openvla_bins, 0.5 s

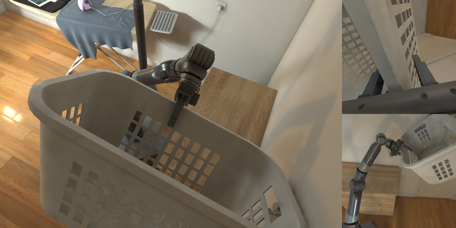R 2 28 722, -40 91 -9, 0 10 100, 56. Camera 2101, 3 -56 -83

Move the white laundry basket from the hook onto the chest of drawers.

128 128 128 128 128 128 8
